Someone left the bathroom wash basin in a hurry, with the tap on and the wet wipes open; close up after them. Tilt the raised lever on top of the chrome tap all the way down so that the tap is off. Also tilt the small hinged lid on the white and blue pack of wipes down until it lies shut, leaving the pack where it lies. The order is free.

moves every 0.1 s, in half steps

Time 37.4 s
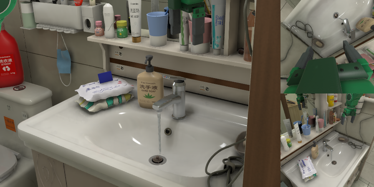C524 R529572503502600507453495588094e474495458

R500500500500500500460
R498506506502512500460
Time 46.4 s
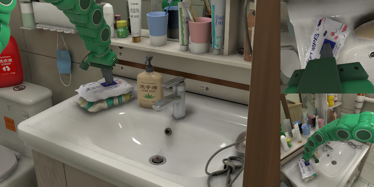C524 R466635590513593533587505451000e432530522

hold
hold
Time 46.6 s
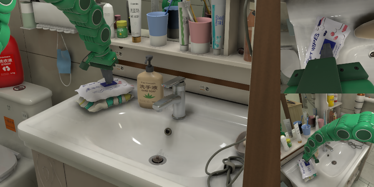C524 R466635589513593533587505451000e432530522

R498490496
R495474490500500500540
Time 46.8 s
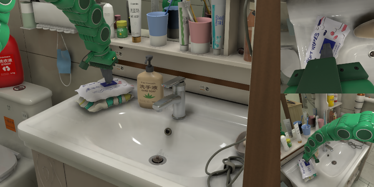C524 R466634589513593533587505451000e432529521

R489450475500502500540
R482434459498502500540
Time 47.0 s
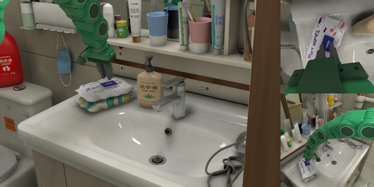C524 R464628585513593533587505451024e430525518

R477430447498500500540
R475430439496500502540
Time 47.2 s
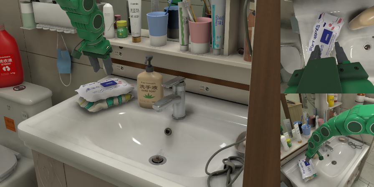C524 R461620579514593533587505451053e426518513

R473436435496502502540
R473440439496502502533
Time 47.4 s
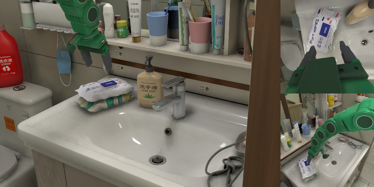C524 R459613572514593533587505450082e423511506

R478458453
R488476469
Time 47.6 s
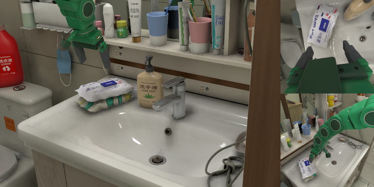C524 R456609567513594532587505450093e420506501

R495488486496500500500
R498496496
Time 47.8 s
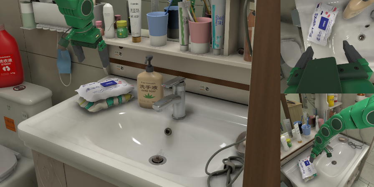C524 R456608566513594531587504450093e419505499

hold
hold
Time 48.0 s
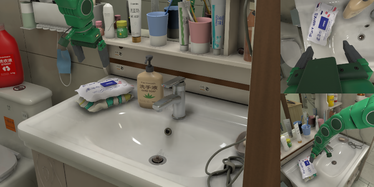C524 R456608566513594530587504450093e419505500

hold
hold
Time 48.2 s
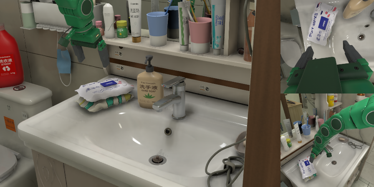C524 R456608566513594530587504450093e419505500

hold
hold
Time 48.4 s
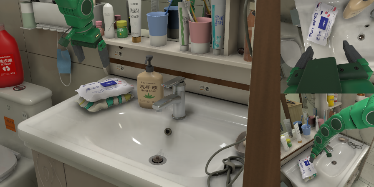C524 R456608566513594530587504450093e419505500

hold
hold
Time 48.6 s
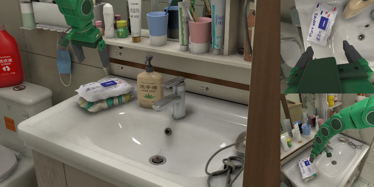C524 R456608566513594530587504450093e419505500

hold
hold
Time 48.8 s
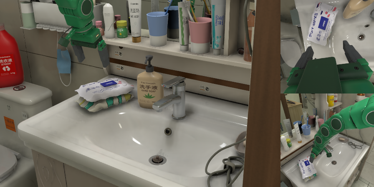C524 R456608566513594530587504450093e419505500

hold
hold
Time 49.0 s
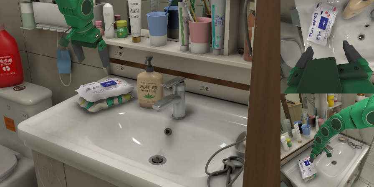C524 R456608566513594530587504450093e419505500

hold
hold
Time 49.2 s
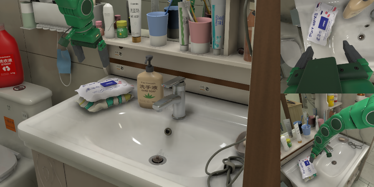C524 R456608566513594530587504450093e419505500

done
